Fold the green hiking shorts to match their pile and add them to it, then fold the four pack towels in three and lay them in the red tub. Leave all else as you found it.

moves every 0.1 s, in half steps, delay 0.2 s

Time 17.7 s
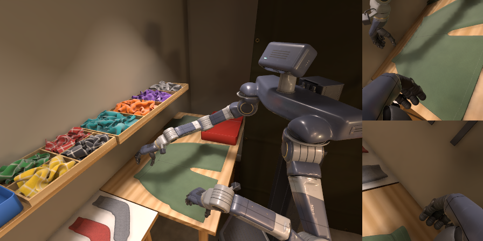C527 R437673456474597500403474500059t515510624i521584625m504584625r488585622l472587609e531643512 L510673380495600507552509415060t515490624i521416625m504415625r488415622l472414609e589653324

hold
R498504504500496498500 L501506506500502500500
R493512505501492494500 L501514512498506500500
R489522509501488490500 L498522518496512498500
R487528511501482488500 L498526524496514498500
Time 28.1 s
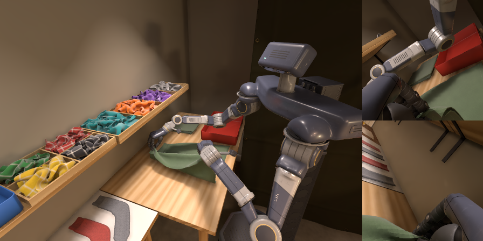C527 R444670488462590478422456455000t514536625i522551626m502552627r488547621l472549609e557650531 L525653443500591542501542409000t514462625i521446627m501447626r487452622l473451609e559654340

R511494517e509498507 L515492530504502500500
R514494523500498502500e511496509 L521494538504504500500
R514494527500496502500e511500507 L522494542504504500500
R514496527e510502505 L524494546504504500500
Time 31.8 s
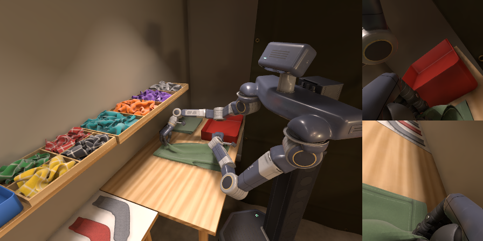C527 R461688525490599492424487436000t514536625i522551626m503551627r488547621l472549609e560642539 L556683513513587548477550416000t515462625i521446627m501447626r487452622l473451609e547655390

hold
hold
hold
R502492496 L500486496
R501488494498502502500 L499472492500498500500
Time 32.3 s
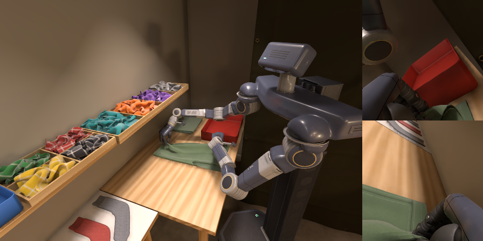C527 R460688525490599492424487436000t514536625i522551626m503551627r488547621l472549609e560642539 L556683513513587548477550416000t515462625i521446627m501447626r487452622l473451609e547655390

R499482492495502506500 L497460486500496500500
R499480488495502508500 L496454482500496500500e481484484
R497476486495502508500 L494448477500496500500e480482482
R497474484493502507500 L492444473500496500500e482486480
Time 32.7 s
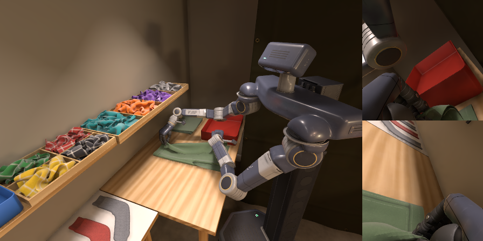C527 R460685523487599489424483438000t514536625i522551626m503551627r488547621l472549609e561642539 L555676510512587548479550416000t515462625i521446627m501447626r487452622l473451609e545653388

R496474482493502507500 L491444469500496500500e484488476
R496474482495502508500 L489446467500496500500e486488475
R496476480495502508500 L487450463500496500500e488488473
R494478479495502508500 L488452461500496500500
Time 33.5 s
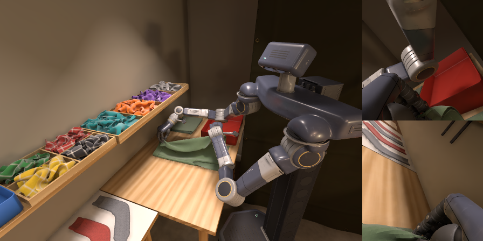C527 R456675515476595481424469442000t514536625i522551626m502551627r488547621l472549609e562645538 L549654495509587549484550415000t515462625i521446627m501447626r487452622l473451609e540649375

R492484473497502506500 L480468450500496500500
R492486473497504506500 L481472448500496500500
R491488471495502506500e496502498 L481474446500496500500e502494458
R491492471495502506500 L479478444500496500500e504494456
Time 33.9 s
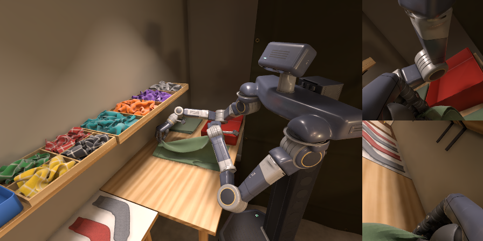C527 R454672509472594479425465445000t514536625i522551626m502552627r488547621l472549609e562646536 L544647484507587550487550414000t515462625i521446627m501447626r487452622l473451609e540648367

R491492471497502506500 L477484444500496500500
R491494469498502504500 L477488444500496500500
R491498471498502504500 L479494442498496500500
R491500471498502504500 L479498442498496498500
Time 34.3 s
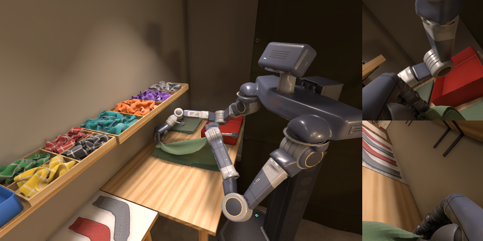C527 R451670503468592477425461447000t514536625i522551626m502552627r488547621l472549609e561647535 L538643472505586550490550414000t515462625i521446627m501447626r487452622l473451609e543649357

R489500471498502504500 L477498442500496500500
R491502471500504502500 L477500442500496500500
R490504473500504502500 L479506446e527506466
R492504473 L482510452500498500500e527506470
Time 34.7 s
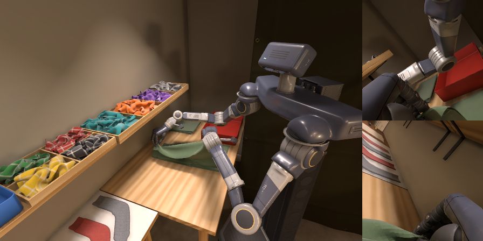C527 R448671497466591476425458449000t514536625i522551626m502552627r488547621l472549609e559649533 L533643459504586550493550414000t515462625i521446627m501447626r487452622l473451609e549651349

R496506482 L485512463500496500500
R497504486 L492510473
R499500492 L497504486
hold
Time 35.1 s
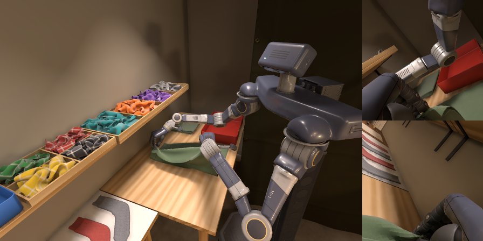C527 R446672492465591476425458449000t514536625i522551626m502552627r488547621l472549609e558649532 L529646450503586550495550414000t515462625i521446627m501447626r487452622l473451609e555653344

hold
hold
hold
R504502502 L506508505
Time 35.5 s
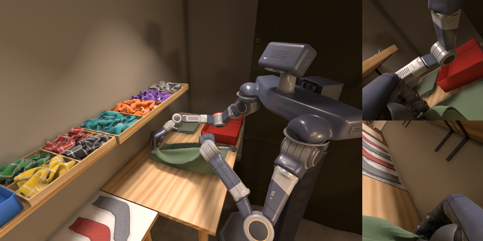C527 R446673492465591476425458449000t514536625i522551626m502552627r488547621l472549609e558649532 L529646450503586550495550414000t515462625i521446627m501447626r487452622l473451609e555653344

R505506507 L509518515498502500500
R509508513500498500500 L516526526498504500500
R511510517500496500500 L519528536500506502500
R512508521500496500500 L522520546500506502500
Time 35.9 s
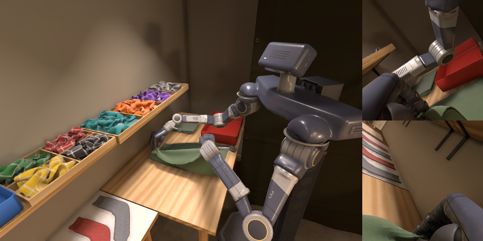C527 R447674494465591476425458449000t514536625i522551626m502552627r488547621l472549609e559650531 L530650453504587549494549413000t515462625i521446627m501447626r487452622l473451609e555654346

R514504525500496500500 L527512555498506500500
R514502527500494502500e505496507 L529508557498508500500
R514502525 L527506557498508502500
R512504525500496500500 L527508557496506502500e464482539
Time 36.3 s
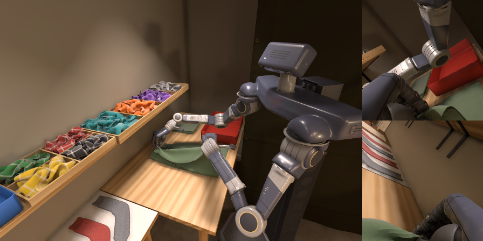C527 R449676499466591475427458446000t514536625i522551626m502552627r488547621l472549609e561650532 L535654465506588548489548413000t515462625i521446627m501447626r487452622l473451609e550654353

R514506525500494500500 L527514555496506502500e466482541
R514508523500494500500 L527520553494508501500
R512508521500496500500 L527522553494508501500
R512510523500496500500 L525524553494506501500
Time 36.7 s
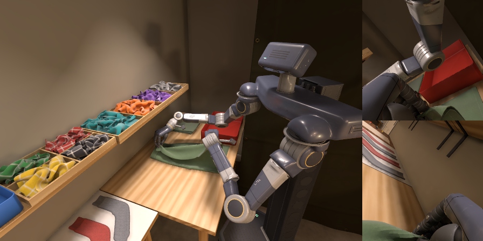C527 R452677505467590473429457443000t514536625i522551626m502552627r488547621l472549609e562651533 L541657478508590543483544412000t515462625i521446627m501447626r487452622l473451609e543651363

R512512523500494500500 L526530551492508501500
R512516521500494500500 L526534549492508503500
R510518519500496500500 L524536546492508503500
R511518517500496500500 L522540542490508503500
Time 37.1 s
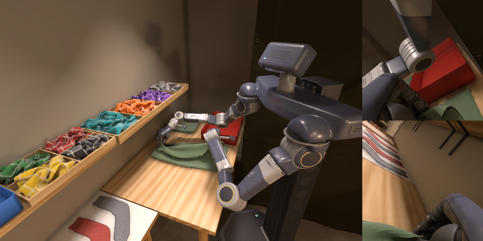C527 R454681511468590472432457441000t514536625i522551626m502552627r488547621l472549609e562651533 L546664490510592537477538410000t515462625i521446627m501447626r487452622l473451609e539648374

R511518515500494500500 L521544538488508505500
R509522515500494500500 L519548536488508505500e493484550
R507522513502494500500 L517550534488508505500
R507522511 L515552530485508507500
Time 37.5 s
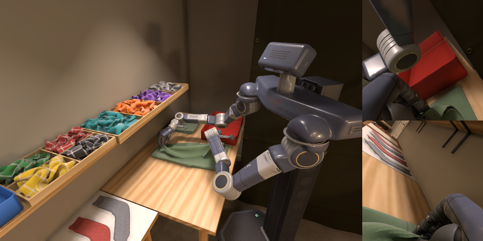C527 R456686515469590470434457438000t514536625i522551626m502552627r488547621l472549609e562651532 L550675499509596527470529409000t515462625i521446627m501447626r487452622l473451609e537645386

R507524511500496500500 L516554526485508507500
R505524507500494500500 L514552519485506507500
R504522504 L511548515485506507500
R502516502500496500500 L507540511488506505500
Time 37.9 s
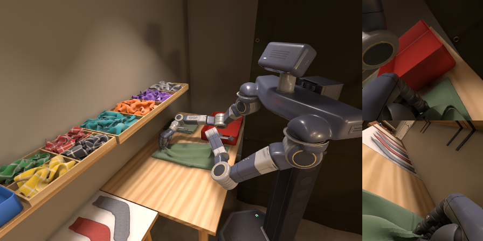C527 R457692517470591470436458436000t515537625i522551626m502552627r488547621l472549609e560651531 L553687505506599515464516408000t515462625i521446627m501448626r487452622l473451609e539643397

R504512500 L506530505492504503500
L502514500
R502504498 L502504498
hold
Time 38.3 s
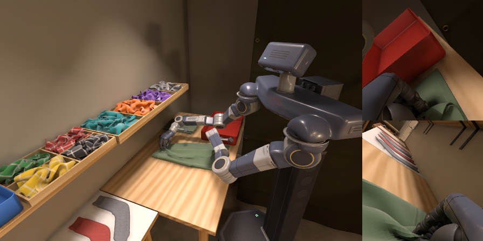C527 R457694518471590469438457435000t515537625i522551626m502552627r488547621l472549609e559651531 L553694506504600508461509408000t515462625i521446627m501448626r487452622l473451609e540643402

hold
R504500500502500500500t507546474i496473486m503484491 L502498500t506453473l499500500
R506500503504500498500t504531486i498486494m502495496r499509502l497508502 L504498502502502500500t503472489i499512496m502500499r498487504l496488503
R506502503505500494500t501499499i500512501m501513500r499522502l497521503e499490510 L506498505504502498500t500516502i501476502m501472503r498461505l494466502
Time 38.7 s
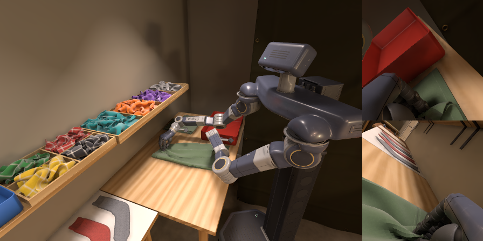C527 R457695518471591469438458434000t515537625i522551626m503552627r488547621l472549609e559651531 L553694506504600508461509408000t515462625i521446627m501448626r487452622l473451609e540643402

R504500502507502493500t500476500i500528500m501528499r500530501l500534500e499488512 L504500504506502497500t500547499i500456500m502450500r500446500l499452495
R504498502511504491500t500469499i499530498m501525498r500527499 L504498502508502497500t500556496i500449495m501457499r501462498l504464492
R506498501511502491500t500467498i499524497r501516498 L502496500511502495500t500538495i500466495m502478498r503483497l504480492
R506498499511502489500t500476497i499510499m500509499r501508499l502506498 L504496500512502495500t500513496m501490497r501491497l503490495e505512488
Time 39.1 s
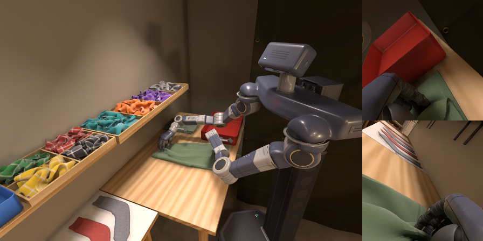C527 R458695519476594475435465433038t515522625i522576626m504576626r487577623l471581611e559649533 L554694508506599513460514410078t515499626i521408628m503404628r486402625l469405607e541644401

R506500499513504487500t500481497i500502500l501503499 L504498502515504493500i500496499l501494497
R506498501515504485500 L504498500515504493500
R506496501515504485500t500496501i500497500m500499500r500498500l500498500 L502496500517504493500
R504494498513504485500t500521503i500490500m500494500r500494500l500494500 L502494500519504492500
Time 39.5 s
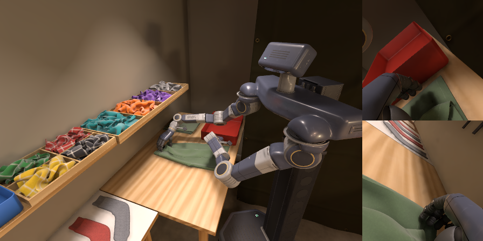C527 R459695520485598485430479432071t515499622i521585625m504584625r488585622l473587609e559646535 L555693508511597523458525413096t515512623i521394624m504394625r487393622l472396603e543648398

R504492498513504485500t502540498i499482498m500490498 L504496498517504489500
R504494498513504485500t503548492i499479497m500488498 L504496498517504489500t500499501
R504494500513504487500t499492500i500509501m500506501r500505500l500506500 L502496498519504492500
R504494498511504489500t498475503i501517502l500506500 L502498498519506492500
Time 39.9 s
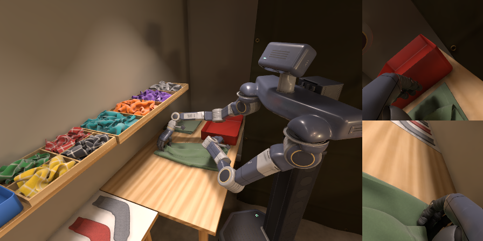C527 R460695520496600496426494433022t517534621i520568624m504574624r488579622l473581609e556642537 L555692509519592535458540419096t515514622i521394624m504394625r487393622l472397603e547653396

R506494499511506489500t498470503 L504498498519506490500t499496501
R506494501509506489500t500489500 L504498498519504490500
R504494502507504491500 L504500498519504490500t499495501
R506496503505504494500 L504500498517506489500
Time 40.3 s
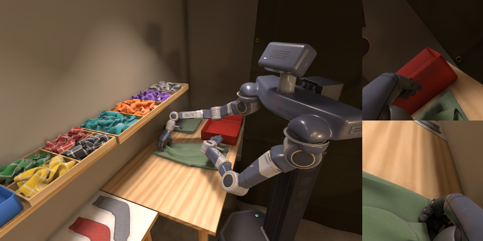C527 R461694521505600504424506436060t515509624i521584626m504584626r488585622l473587609e554638538 L555690509526585547458553426096t515514622i521394624m504394625r487393622l472397603e550657395

R508496503504504496500 L506500499517506489500
R507496507502504498500 L506500499517506489500t500497500
R507496509500504500500 L506500499515504489500
R507498509e506494505 L508498501513504491500
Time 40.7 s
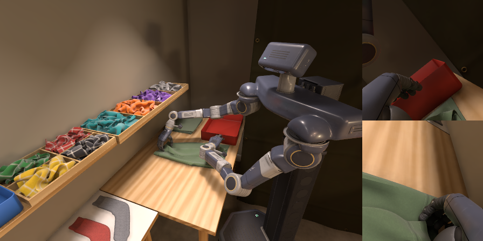C527 R463693522508599507422511438060t515509624i521584626m504584626r488585622l473587609e554637539 L555688509533576555460565435096t515510623i521394624m504394625r487393622l472397603e554659395

R505498511500502500500 L508496501511504493500t501499500
R505498512500502500500 L510496503511502493500
R507498513500502500500 L513494507509502495500
R507498515 L515494511504502496500
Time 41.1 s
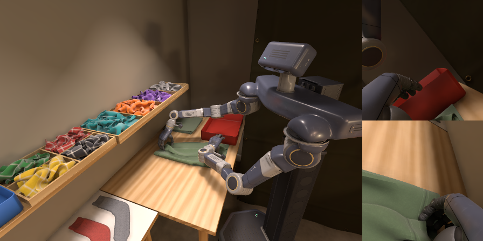C527 R463693525509599506421511440061t515509624i521585626m504584626r488585622l473587609e555636540 L557687510539569561463572442096t515508623i521394624m504394625r487393622l472397603e556660397

R507498517 L517494514
R505498516 L517494516502500498500t501501500
R504498518 L518492518t500503501
R506498519 L518494518t500503500
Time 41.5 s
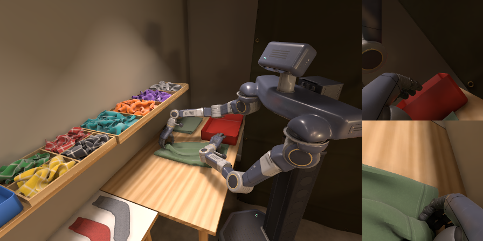C527 R464693529509599506421511440061t515509624i521585626m504584626r488585622l473587609e556636540 L560686514541567562464574444096t515508623i521394624m504394625r487393622l472397603e557659400

R506498519 L520494520t500502500
R506498521500502502500 L522494522t500501500
R506498521 L522494522e496492518
R508498521500500500500 L522494520
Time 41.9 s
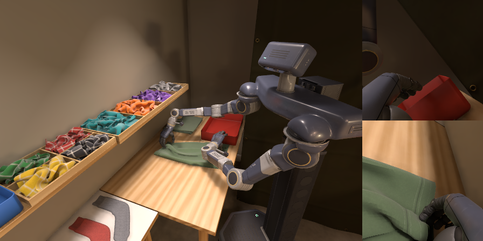C527 R465693533508599506420510441061t515509624i521585626m504584626r488585622l473587609e556636541 L564685519541567562464574444096t515512623i521394624m504394625r487393622l472397603e558659404

R506498519 L524494520
R506498519 L524494520
R506498519 L522496522
R506496519 L520496520
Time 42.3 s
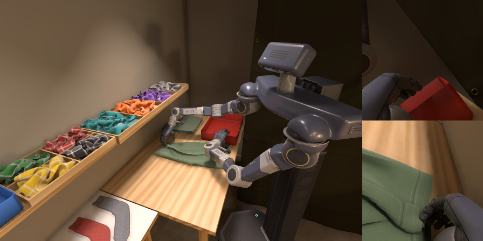C527 R466693538508599506420510441061t515509624i521585626m504584626r488585622l473587609e557636541 L569684524541567562464574444096t515513623i521394624m504394625r487393622l472397603e558657407

R505496516 L519496516
R505498514 L517498514
R505498512 L517500514
R505498512e496490504 L517500514
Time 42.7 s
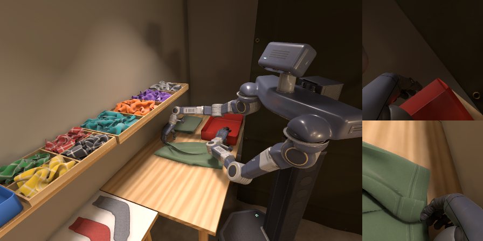C527 R467693542508599506420510441061t515509624i521585626m504584626r488585622l473587609e557635542 L572684528541567562464574444096t515512623i521394624m504394625r487393622l472397603e559656411

R505498511 L513498511
R505498509 L511498509
R503498506 L509498507
L508498503
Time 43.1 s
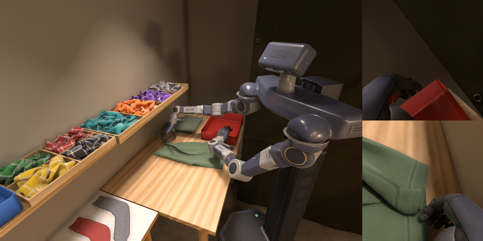C527 R467693545508599506420510441061t515509624i521585626m504584626r488585622l473587609e557634542 L575684531541567562464574444096t515512623i521394624m504394625r487393622l472397603e561655414

R502498500 L506498501
hold
hold
hold
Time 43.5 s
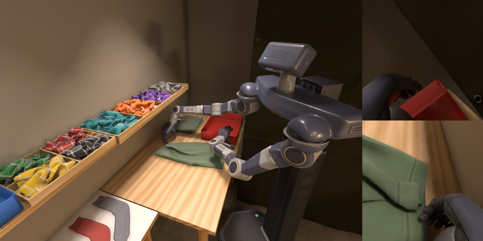C527 R467693546508599506420510441061t515509624i521585626m504584626r488585622l473587609e557634542 L576684532541567562464574444096t515512623i521394624m504394625r487393622l472397603e561655414

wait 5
R504494498500502502500 L497486492498498502500
R506490497498504504500 L493472485496496504500
R507486495498504504500 L488462477493492505500
R507484493497506506500 L483454468491490505500
R507482491495506508500 L476450460491488505500e459496448
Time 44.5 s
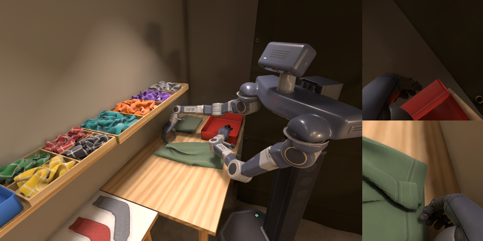C527 R468692546507600505419508442061t515509624i521585626m504584626r488585622l473587609e559635543 L574680530538569561464572441096t515512623i521394624m504394625r487393622l472397603e558656409

R509482493495508508500 L470452455489484505500
R507482491495508508500 L466460451486484505500
R509482489495508508500 L462468450482486504500
R509482489495508506500 L460472450480486504500
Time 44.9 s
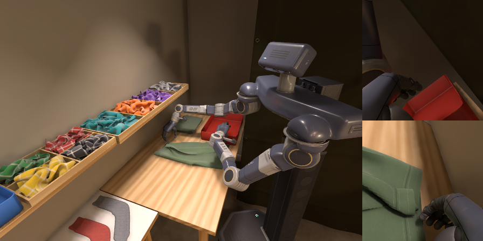C527 R469689544502600502416502446061t515509624i521585626m504584626r488585622l473587609e564637544 L568670521528575560468566432096t515512623i521394624m504394625r487393622l472397603e549655396

R507480489495508506500 L459474448480484504500
R507480489495508508500 L457476448482484504500
R507482487497508508500 L457478448482486504500e463462461
R507482485497508506500 L457480448482488504500e467460463
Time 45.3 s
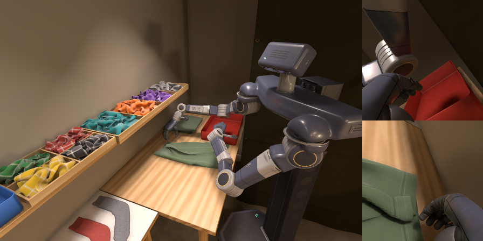C527 R470685542497600498413496452061t515509624i521585626m504584626r488585622l473587609e569639544 L558664510519584551475554420096t515512623i521394624m504394625r487393622l472397603e539648386

R506480482497508506500 L455482448482488502500e475466466
R506482482497508506500 L454486450482486502500e479470468
R506482482497510506500 L454486450484486505500
R504480480497510508500e518506500 L454486450484488505500
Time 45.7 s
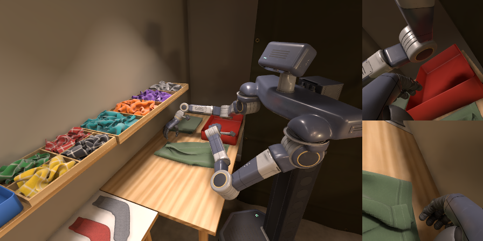C527 R471681538491600496410491457061t515509624i521585626m504584626r488585622l473587609e574641544 L547661498512591540482542411096t515512623i521394624m504394625r487393622l472397603e534640378

R506480478497508508500e516504499 L452490449484488505500
R504480476497508506500 L450492449484488505500
R504482476497510506500 L452492449484488503500
R504484478497508506500 L454494454486490503500
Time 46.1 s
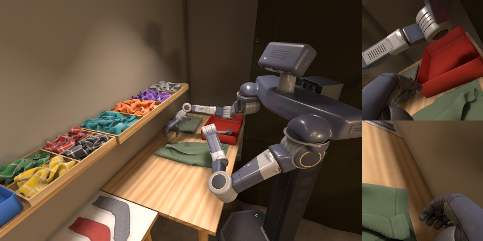C527 R471677534486599495408485464061t515509624i521585626m504584626r488585622l473587609e578643543 L535659486505595529491530405096t515512623i521394624m504394625r487393622l472397603e531635370

R504484480497506506500 L458496458488490503500
R504486482497506506500 L467498465490492503500
R503488486 L478498474494496503500e495484486
R503494492500502502500 L489498487496498502500
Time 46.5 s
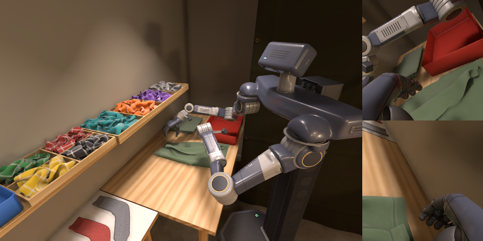C527 R471674530481598494407480470061t515509624i521585626m504584626r488585622l473587609e581645542 L525658476501598520498520402096t515512623i521394624m504394625r487393622l472397603e530631365

L498498496
hold
hold
R496500496500504498500t500507500i500495500m500495500r500495500l500495500 L504504498500494500500t500492501i500512501m500510500r500509500l500507504
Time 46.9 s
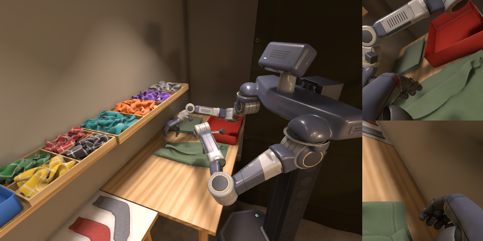C527 R471673528480598494406479472061t515509624i521585626m504584626r488585622l473587609e581646542 L522658474500599517500517401096t515512623i521394624m504394625r487393622l472397603e529629364

R493504489500506498500 L508512499500486500500t500488501i500516501m500513500r500512500l500510505
R489508485500510496500t500505500i500495500m500495500r500495500l500496500 L510518499498480498500t500487501i500514501m500513501r500512500l500510505
R488510483500512496500t500504500i500498500m500499500 L512522499496476498500t500487500i500512500m500513501r500512500l500511503
R484510480500514496500t500512499i500494499m500497499 L514524501496472498500t500487500i500512500m500512500r500512500l500511502
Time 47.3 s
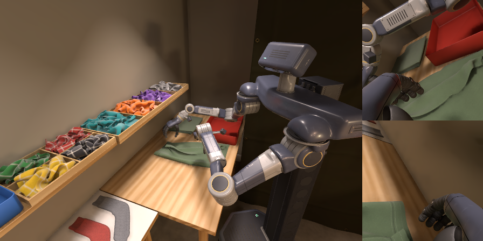C527 R470674527481598494405480475051t515514624i521580626m504580626r488580622l473582609e579646541 L523660474499599516507516402081t515503624i521408625m504404625r487403622l472405607e530631364

R482512478501514494500t500502500i500498500m500498500 L514528501496470498500t500488500m500512500r500512500l500506500
R482512478501516494500t500497500i500501500m500499500e474496500 L514528499496470498500t500494500i500502500m500501500l500504500
R482512480500516496500m500501500 L516528499496468498500t501480498i500509499m500505499r500505500l500503500
R482512480500514496500i500501500 L514528499496468500500t500501500i500501500m500501500l500502500e505514516
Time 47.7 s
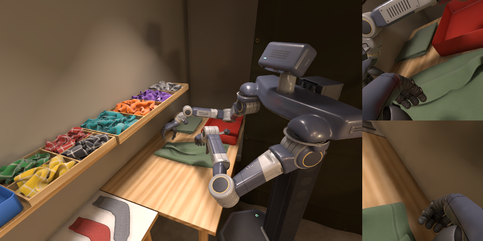C527 R466677523485599496402485486041t515521624i521576625m504577625r488579622l473581609e574646541 L526666474499599513528513405053t515488624i521421625m504419625r487418622l472417609e531634366

R484514478501516494500 L514528501496470498500t501486498i500509499m501508499e506514523
R484514478501516494500 L514526501496468498500t499507500i500497500m500501500
R482514480501516494500 L514526499496468498500t499505500
R482512480501516494500 L514528499494470497500t499508501
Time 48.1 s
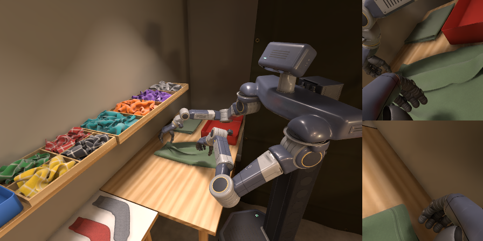C527 R462680519489599498401489498047t515516624i521578625m504578625r488579622l473581609e568646539 L528672474498599510551510414037t516477624i521427625m504423625r487421622l472419609e533639370

R482512478500514496500 L514528499494470497500
R482512478500514496500 L514528501496468500500
R482512480501516494500 L514528501496468500500
R484512480503516494500 L514528499496470498500e509512533
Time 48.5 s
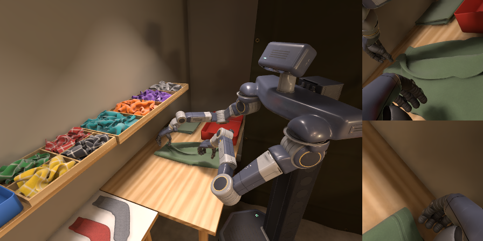C527 R457684515493600499401493509047t515516624i521578625m504578625r488579622l473581609e561647536 L531679474498600506570505429047t515485624i521422625m504422625r487421622l472419609e536644377

R484512480502514496500 L514528499496470498500
R484512480500514496500 L512526499496472498500
R484510482500514496500 L512522501496474498500
R487508485500510496500 L510518501496478498500
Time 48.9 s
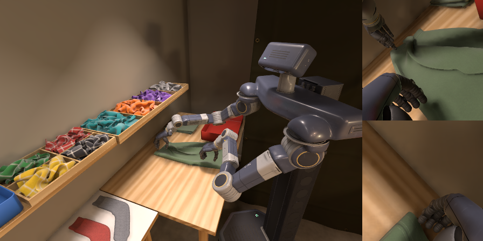C527 R453687511497600500402497521047t515516624i521578625m504578625r488579622l473581609e553646532 L534685475499600502585502447047t515485624i521422625m504422625r487421622l472419609e539647384

R493506489500506498500 L508514499498484500500
R499508494500504498500 L504512498498492500500
R500510496 L502514498
R502516498 L502516498
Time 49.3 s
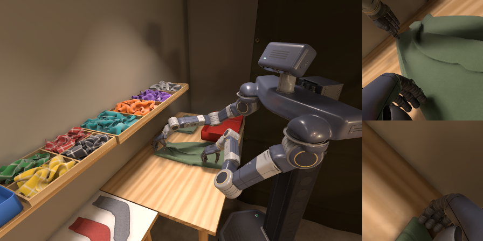C527 R451689508500600500404500528047t515516624i521578625m504578625r488579622l473581609e549646530 L535689475500600500592500460047t515485624i521422625m504422625r487421622l472419609e541649388

R502520498 L502520498
R502520498e502502498 L502520498
R502518498 L502520498
R502516500 L502518498
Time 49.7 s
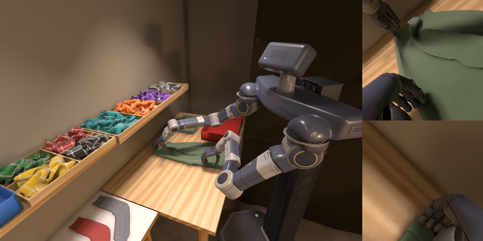C527 R450693508500600500404500528047t515516624i521578625m504578625r488579622l473581609e550647529 L535693475500600499592500461047t515485624i521422625m504422625r487421622l472419609e542650388

R502512498 L502514498e498500498
R502506498
hold
Ri500501500
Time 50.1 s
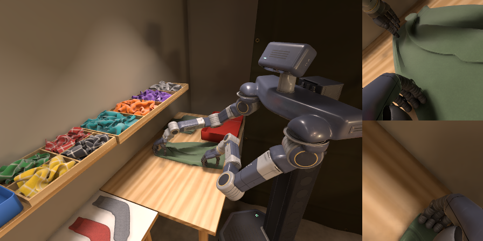C527 R450697508500600500404500528047t515516624i521578625m504578625r488579622l473581609e550648528 L535697475500600500592500460047t515485624i521422625m504422625r487421622l472419609e542651387

R502502498500500500500 Li500499501m501500501
Rt500504500i500496500m500496500r500495500l500496500 L500502498t500495500i500504501m500504501r500504500l500504500
R504502498l500495500 L498502500t500494500r500505500l500505500
R508502499t500504500i500495500m500495500r500495500l500495500 L498502502i500506500m500505500r500505500l500505500
R508500497t500504500i500495500m500495500r500494500l500495500 L498502502t500495500i500507500m500506500r500505500l500505500
